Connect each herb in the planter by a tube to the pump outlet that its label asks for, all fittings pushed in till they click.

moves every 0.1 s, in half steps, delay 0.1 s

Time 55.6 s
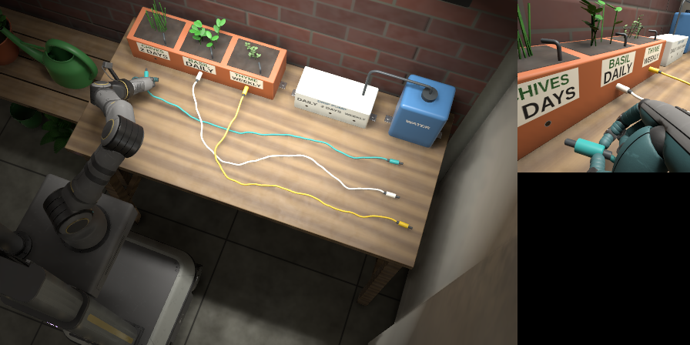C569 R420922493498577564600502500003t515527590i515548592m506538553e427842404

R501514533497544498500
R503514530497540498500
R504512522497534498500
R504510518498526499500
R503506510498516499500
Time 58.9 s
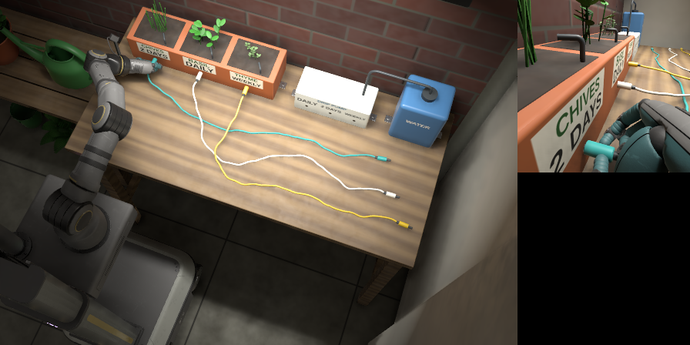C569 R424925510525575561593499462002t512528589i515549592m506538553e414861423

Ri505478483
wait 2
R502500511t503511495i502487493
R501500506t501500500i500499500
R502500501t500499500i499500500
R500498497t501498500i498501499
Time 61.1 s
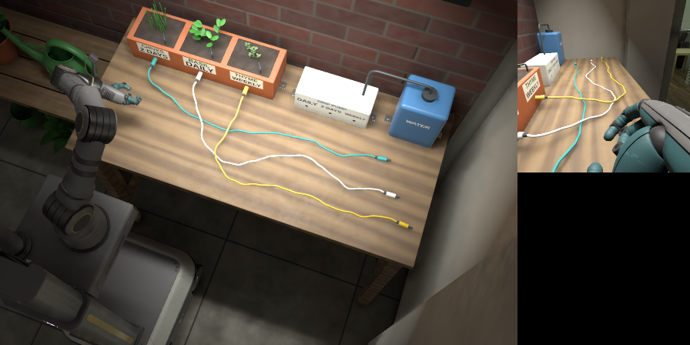C569 R416902467553569549568500427017t513519590i514561592m506536562e412833406

R498496479
R500498493
hold
hold
hold
B500496500
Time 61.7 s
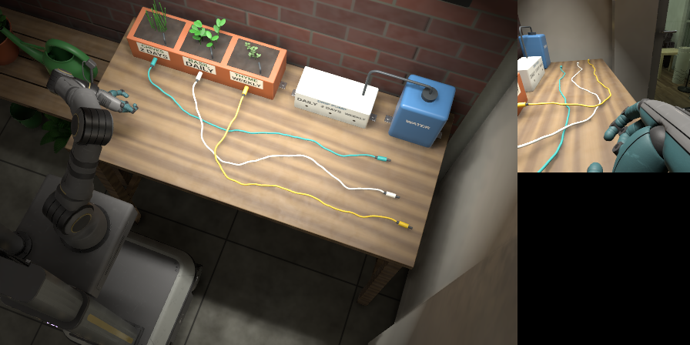C569 R416901461556569546564500423017t513519590i514561592m506536562e411831404

B501489500
B503479500
B504471501
B505463501
B506455501
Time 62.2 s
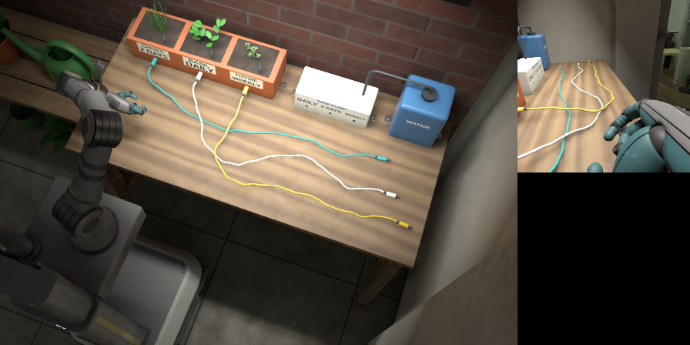C569 R424901459555569546564500423017t513519590i514561592m506536562e418831402

B507448501
B507441501
B508436501
B509431501
B510428501
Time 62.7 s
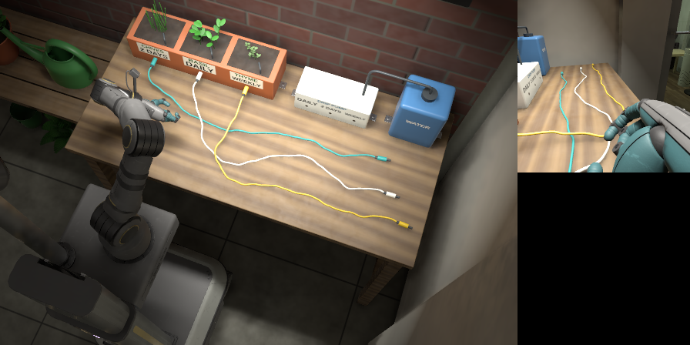C569 R451901453555569546564500423017t513519590i514561592m506536562e443831397

B509425501
B510423502
B510422502
B510423502
B509424501
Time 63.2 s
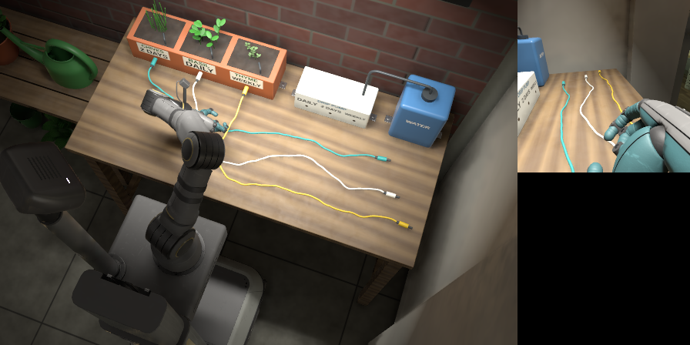C569 R488901445555569546564500424017t513519590i514561592m506536562e480831389

B509427501
B509430501
B509434501
B508439501
B507445501
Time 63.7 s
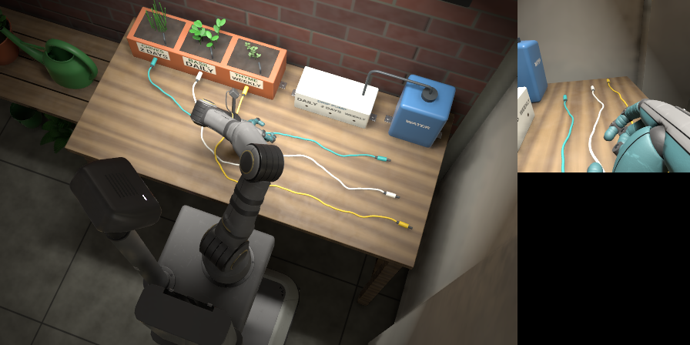C569 R522901437555569547565500424017t513519590i514561592m506536562e515831381

B506452501
B505459501
B504467501
B503476501
B502485500
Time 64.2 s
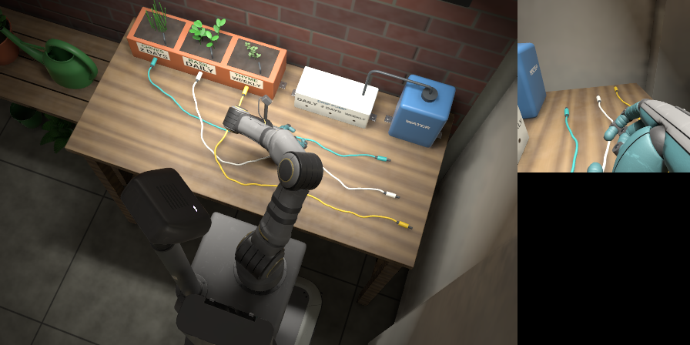C569 R542901433555569547565500424017t513519590i514561592m506536562e537831376

hold
hold
hold
hold
hold
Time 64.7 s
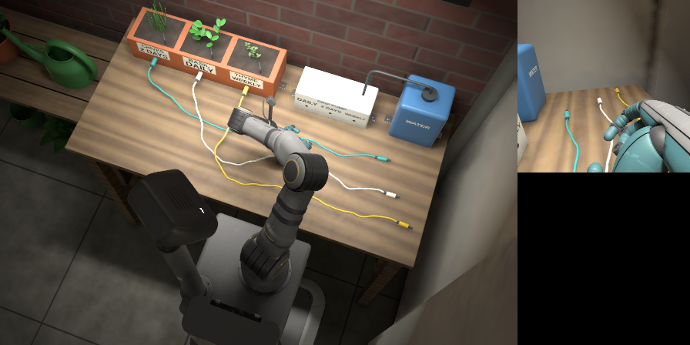C569 R544901432555569547565500424017t513519590i514561592m506536562e541831375

R516506492500508500500
R532512484500516500500
R553522473500528500500e506502499
R568528466500538500500e506504499
R580532460500544500500e514508501
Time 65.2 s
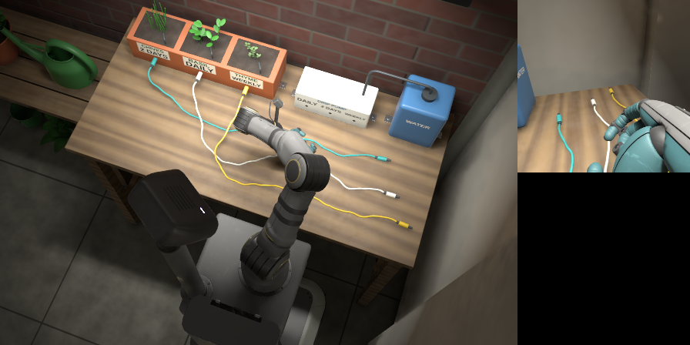C569 R550903430559569541558500418017t513519590i514561592m506536562e542831375

R585534457500548500500
R589536455500548500500
R589536455500548500500
R589536455500550497500
R591536456500550497500
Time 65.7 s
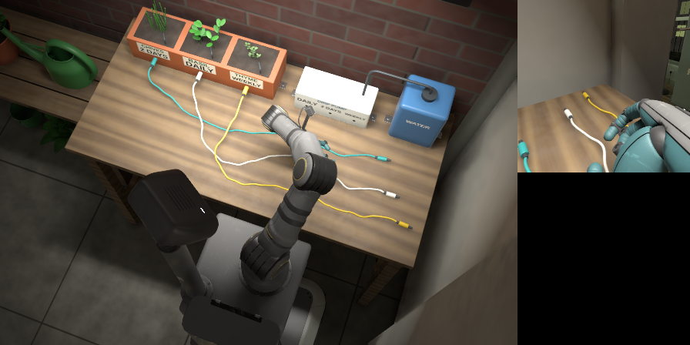C569 R567910420569569520528500404017t513519590i514561592m506536562e546834376

R591536456500550497500
R592536454500548500500e547540498
R592536454500548500500
R592536454500548500500
R587536458500546500500
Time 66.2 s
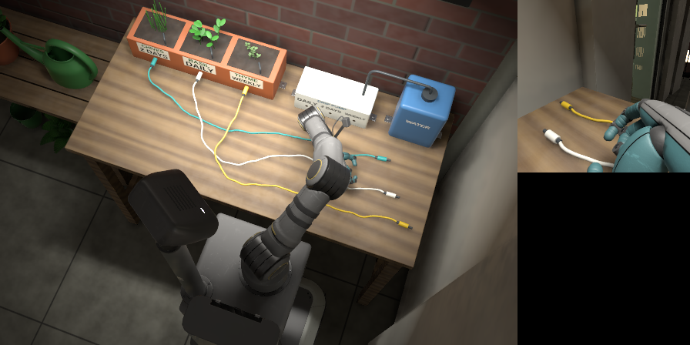C569 R586917410573569494493500400017t513519590i514561592m506536562e555841376

R580532460500542500500
R565526467501534498500
R549520475501528498500
R529512484
R515506494500508500500
